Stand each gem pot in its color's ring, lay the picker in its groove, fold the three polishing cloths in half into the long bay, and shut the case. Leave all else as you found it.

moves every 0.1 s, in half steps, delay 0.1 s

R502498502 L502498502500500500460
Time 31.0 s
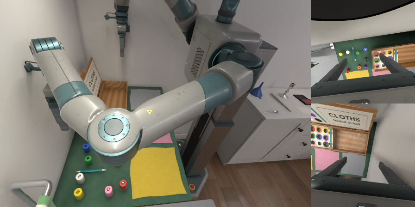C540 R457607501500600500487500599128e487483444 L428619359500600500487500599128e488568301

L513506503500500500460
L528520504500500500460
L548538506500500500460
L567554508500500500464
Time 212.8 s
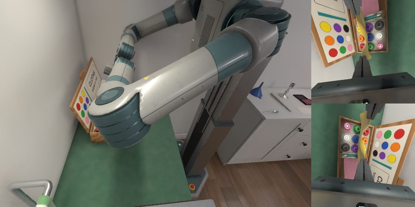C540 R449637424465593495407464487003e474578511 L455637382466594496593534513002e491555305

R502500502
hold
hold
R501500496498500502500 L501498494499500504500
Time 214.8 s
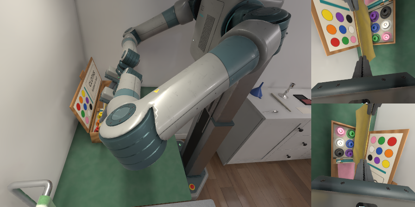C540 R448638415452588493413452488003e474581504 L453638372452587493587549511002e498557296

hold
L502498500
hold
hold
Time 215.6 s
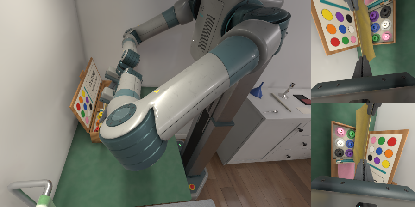C540 R448638415452588493413452488003e474582504 L453638371452587493587549511002e498557296

Re577596486
Re583596478
Re586594471
Re588590463
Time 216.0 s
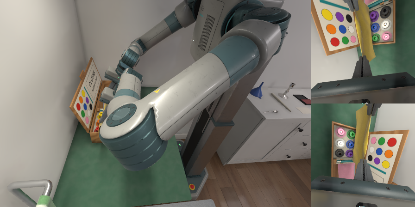C540 R448638415453588493413452488003e485595502 L453638371452587493587549511002e498557295

Re591586456
Re594580449
Re594574443
Re595568437
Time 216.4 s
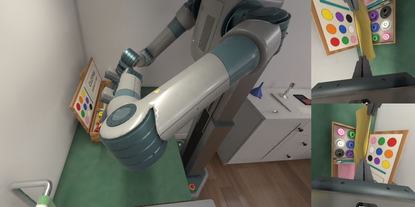C540 R448638415453588493413452488003e498609497 L453638371452587493587549511002e498557296

Re595562429
Re596556422
Re596550414
Re595542408
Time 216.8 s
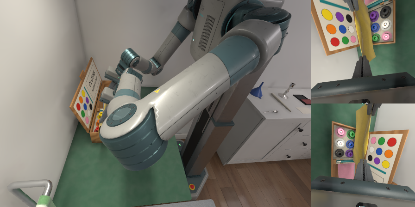C540 R448638415453588493413452488003e513619487 L453638371452587493587549511002e498557296

Re594534402
Re581524411
hold
hold
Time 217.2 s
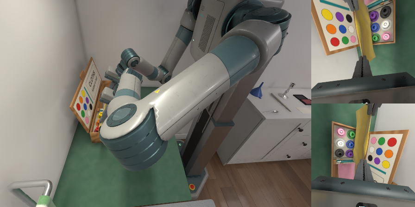C540 R448638415453588493413452488003e527625473 L453638371452587493587549511002e498557296

hold
hold
hold
hold
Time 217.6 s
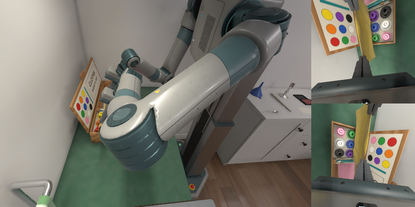C540 R448638415452588493413452488003e531625469 L453638371452587493587549511002e498557296

R502498502
hold
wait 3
R500498508 L500498508
R497498515 L497496515
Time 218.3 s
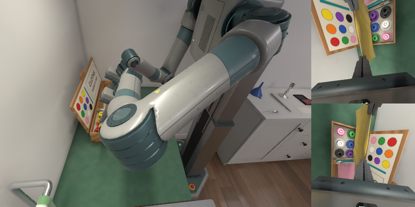C540 R448638415452588493413452488003e531625469 L453638371452587493587549511002e498557296

R493498526 L495496526
R492498530 L493494532
R492498530 L493496532
R495498524 L495496526
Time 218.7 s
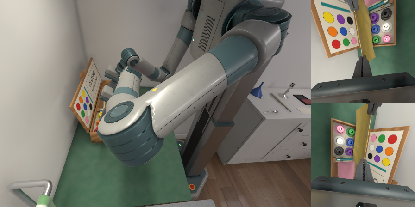C540 R447638418452588493413452488003e530625471 L452638374452587493587549511002e497557298

R497496515 L497496517
hold
hold
hold
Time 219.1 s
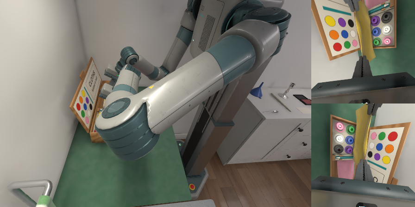C540 R446638420452588493413452488003e530626473 L451637377452587493587549511002e495558301

hold
R497500517 L499498515
R495500532 L494498530
R490498551e500502531 L490498551
R487498564 L487498564
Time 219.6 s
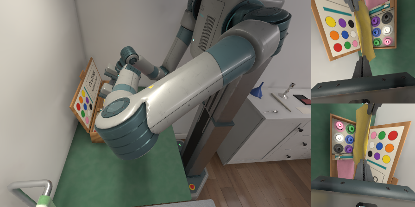C540 R445638422452588493413452488003e530626474 L451637378452587493587549511002e494558302

R485498573 L485498575
R484498577 L484498579
R482498579 L484498579e464508573
R484498579 L484498579e466508573
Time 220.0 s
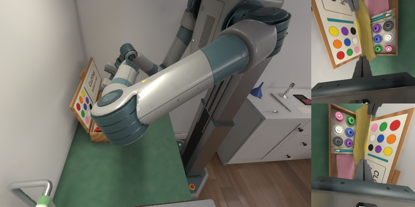C540 R443638432452588493413452488003e530626481 L448637388452587493587549511002e489560311

R484498579 L484498579e469508574
R484498579 L484498577e471508574
R482498578 L484498577e475508573
R482498578 L484498577e477506572
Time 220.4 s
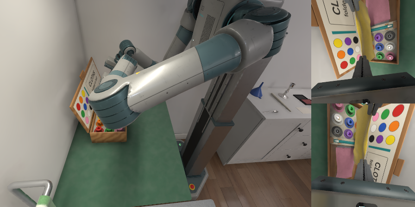C540 R440638444452588493413452488003e530625490 L446638400452587493587549511002e484562322

R482498578 L484498577
R485498575 L485498575
R487498562 L487498564502500502500
R492498547 L492496549
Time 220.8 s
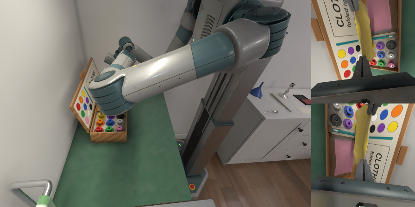C540 R437638455452588493413452488003e530624498 L442638412452587493587549510002e480563334

R494496528 L496496529
R499496513
hold
L502498500500500500500
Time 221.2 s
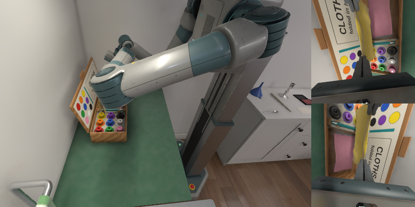C540 R435638462452588493413452488003e530623503 L441637418451587493586549511002e479564339

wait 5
R503498497
hold
hold
R502498498e503506477
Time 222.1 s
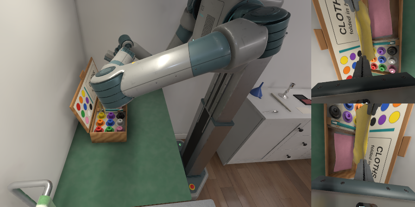C540 R435638462452588493413452488003e530623503 L441637418452587493587549511002e479564340

Re510514451
Re517518427
Re520520412
Re521516406
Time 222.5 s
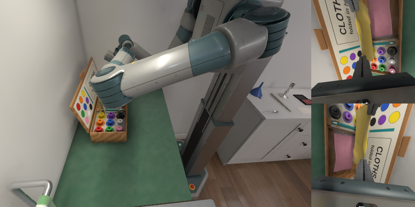C540 R435638462452588493413452488003e531625498 L441637418452587493587549511002e479564340

Re520514402
Re516508413
hold
hold
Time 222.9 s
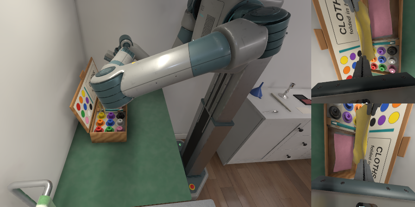C540 R435637461452588493413452488003e535627484 L441637418452587493587549511002e479564340

hold
hold
hold
R501498512 L498500511
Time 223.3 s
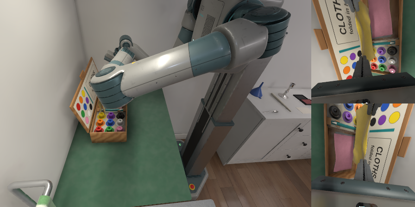C540 R435638461452588493413452488003e536627480 L441637418452587493587549511002e479563340

R497500523 L495500524500500498500
R493500542500500498500 L493500542
R489502553e482496528 L489500553500500498500
R485502563499500496500e478494533 L487502562502500498500
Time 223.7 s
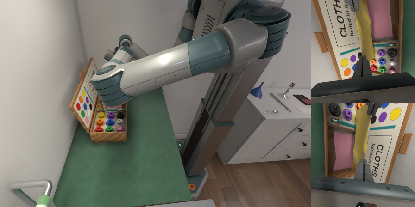C540 R434638465453588493413452488003e535627482 L440638422452588493587548511002e479564343

R485502565501500496500e478494533 L485502565502500498500
R486502566 L486502566501500496500
R485502565502500498500 L485502565
R485504565501500496500 L485504565501500496500
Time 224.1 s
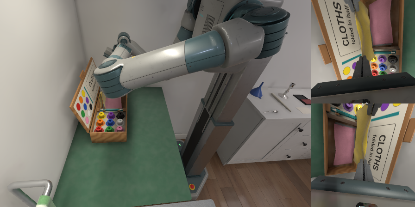C540 R432639475455589493412454488003e533626487 L437638432454589493588546511002e477564352

R485510563501500496500 L485510563e500502566
R485522554500500492500 L485522554503500493500e501504563
R485536544501500487500 L485536544502500489500
R485548528503500483500 L485550528503500483500
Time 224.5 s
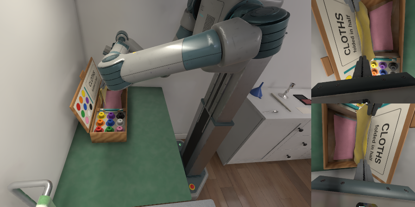C540 R429641485457590493411457488003e530625494 L434641441457590493589544511002e477565362

R487558515504502481500e469490500 L489558515504500481500
R489562504504502481500e470492494 L489564504504500481500
R492562500503500483500e473492489 L490562500504500483500
R496552499503500485500 L493552497503500485500
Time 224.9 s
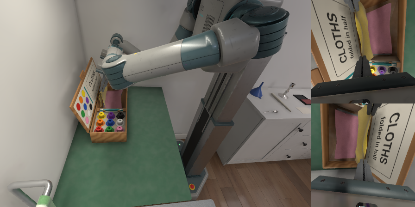C540 R426650487467594495407466488003e526623495 L432650444466594495593534512002e479568368

R496540499502500489500 L495540497502500489500
L500522498
R500512498501500496500
R502502498 L503502497502500498500
